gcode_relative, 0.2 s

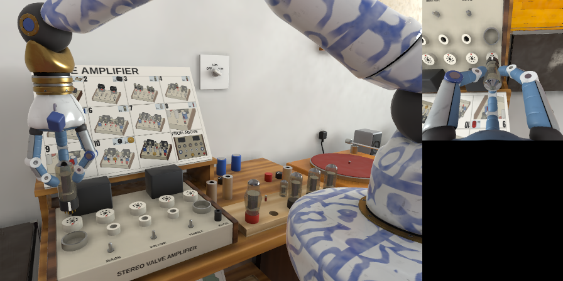R 446 461 965, 1 0 -100, 52 86 1, 24, tips 0 -20 146, 18 10 146, -17 10 146. Base. Camera -84 456 1151, 84 -48 -25, -49 -87 1

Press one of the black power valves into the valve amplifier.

G91 G1 X0.0 Y0.0 Z0.0 A0.0 B0.0 C0.0 S8.8
